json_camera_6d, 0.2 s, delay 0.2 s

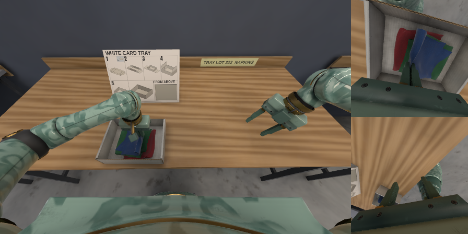R 310 34 447, -34 54 77, 66 72 -21, 60. L -159 80 543, 0 59 81, -100 0 0, 2. Base. Head 0 54. Camera 570, 0 -58 -81
{"right": {"position": [0.310, 0.034, 0.447], "rotation": [0.671, -0.440, 0.598, 0.660, 0.721, -0.210], "gripper": 0.060}, "left": {"position": [-0.159, 0.080, 0.543], "rotation": [-0.002, 0.807, -0.590, -1.000, -0.004, -0.002], "gripper": 0.002}, "base": [0.000, 0.000, 0.000], "head": [0.001, 0.948]}

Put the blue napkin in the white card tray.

{"right": {"position": [0.310, 0.034, 0.446], "rotation": [0.671, -0.439, 0.598, 0.660, 0.721, -0.210], "gripper": 0.060}, "left": {"position": [-0.134, 0.097, 0.565], "rotation": [-0.003, 0.809, -0.587, -1.000, -0.004, -0.001], "gripper": 0.004}, "base": [0.000, 0.000, 0.000], "head": [0.001, 0.948]}
